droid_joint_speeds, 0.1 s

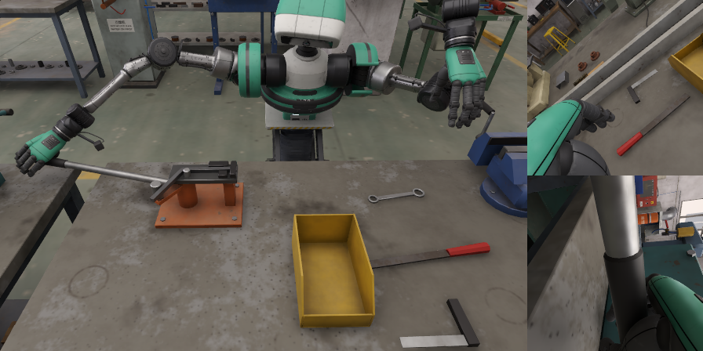R joints -12 114 -30 57 -115 -1 -150, 435 -876 52, 2 -71 -70, 97 -15 18, 19, tips 16 31 123, 21 66 125, 4 65 125, -12 66 122, -28 68 109. L joints 104 39 -34 86 57 -115 26, 566 268 326, 1 0 -100, -100 -1 -1, 96, tips 15 12 123, 21 -106 124, 4 -106 125, -13 -107 122, -28 -104 102. Torso joints 162. Camera 1270 -167 707, -77 1 -64, 1 100 0

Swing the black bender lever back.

[-0.04, 0.01, -0.01, -0.03, 0.03, -0.02, 0.02, 0.95, 0.000, 0.000, 0.000, 0.000, 0.000, 0.000, 0.000, 0.000, 0.000, 0.000, 0.000, 0.000, 0.000, 0.000, 0.000, 0.01, -0.02, 0.00, -0.01, 0.00, 0.00, 0.00, 0.00, 0.000, 0.000, 0.000, 0.000, 0.000, 0.000, 0.000, 0.000, 0.000, 0.000, 0.000, 0.000, 0.000, 0.000, 0.000, 0.000]
